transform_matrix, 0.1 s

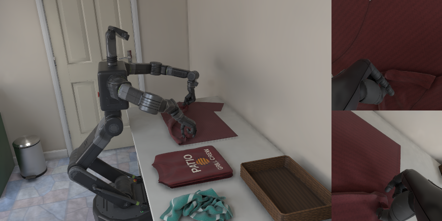R 406 -287 826, -4 0 -100, 98 -20 -4, 25, tips 15 19 125, 15 74 126, 6 43 75, -10 40 66, -22 39 60. L 484 161 847, -77 0 -64, -64 -1 77, 0, tips 9 -53 118, 20 -35 119, 6 -45 64, -10 -43 56, -22 -42 51. Base. Camera 22 -1891 1667, 15 91 -38, 98 -18 -7
right matrix: 0.199 0.979 -0.036 0.406 0.980 -0.199 -0.001 -0.287 -0.008 -0.035 -0.999 0.826; gripper: 0.025; thumb: 0.015 0.019 0.125; index: 0.015 0.074 0.126; middle: 0.006 0.043 0.075; ring: -0.010 0.040 0.066; little: -0.022 0.039 0.060
left matrix: 0.009 -0.643 -0.766 0.484 -1.000 -0.009 -0.004 0.161 -0.004 0.766 -0.643 0.847; gripper: 0.000; thumb: 0.009 -0.053 0.118; index: 0.020 -0.035 0.119; middle: 0.006 -0.045 0.064; ring: -0.010 -0.043 0.056; little: -0.022 -0.042 0.051
base: 0.000 0.000 0.000

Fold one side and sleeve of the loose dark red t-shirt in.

right matrix: 0.199 0.979 -0.035 0.406 0.980 -0.199 0.001 -0.287 -0.006 -0.034 -0.999 0.822; little: -0.021 0.039 0.059
left matrix: 0.009 -0.642 -0.766 0.484 -1.000 -0.008 -0.005 0.162 -0.003 0.766 -0.642 0.847; thumb: 0.014 -0.046 0.121; index: 0.020 -0.046 0.123; middle: 0.006 -0.045 0.061; ring: -0.010 -0.044 0.055; little: -0.022 -0.043 0.049
